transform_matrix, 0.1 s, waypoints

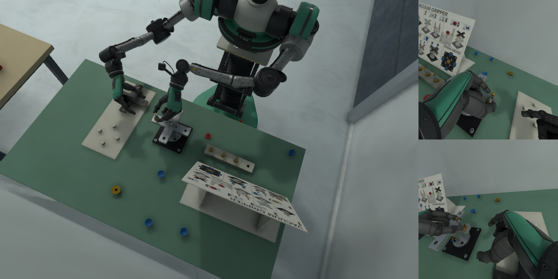R 580 -298 126, -1 77 -64, 100 1 0, 46, tips 15 5 124, 15 89 125, 6 44 74, -10 40 66, -21 39 59. L 598 -193 142, 53 -52 -67, -70 -72 0, 14, tips 15 -27 124, 15 -67 125, 7 -44 72, -10 -40 65, -22 -39 59. Base. Camera 951 120 1004, -37 -8 -92, -39 92 8
right matrix: -0.008 1.000 -0.012 0.580 0.639 0.015 0.769 -0.298 0.769 -0.002 -0.639 0.126; gripper: 0.046; thumb: 0.015 0.005 0.124; index: 0.015 0.089 0.125; middle: 0.006 0.044 0.074; ring: -0.010 0.040 0.066; little: -0.021 0.039 0.059
left matrix: 0.485 -0.696 0.529 0.598 -0.465 -0.718 -0.518 -0.193 0.740 0.005 -0.672 0.142; gripper: 0.014; thumb: 0.015 -0.027 0.124; index: 0.015 -0.067 0.125; middle: 0.007 -0.044 0.072; ring: -0.010 -0.040 0.065; little: -0.022 -0.039 0.059
base: 0.000 0.000 0.000

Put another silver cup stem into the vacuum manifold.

right matrix: -0.004 1.000 -0.007 0.581 0.643 0.008 0.766 -0.298 0.766 -0.001 -0.643 0.126; gripper: 0.047; ring: -0.010 0.041 0.066; little: -0.021 0.040 0.059
left matrix: 0.490 -0.697 0.524 0.582 -0.467 -0.717 -0.517 -0.157 0.736 0.008 -0.677 0.172; thumb: 0.015 -0.026 0.124; middle: 0.006 -0.043 0.074; ring: -0.010 -0.040 0.066; little: -0.021 -0.039 0.060
base: 0.000 0.000 -0.001
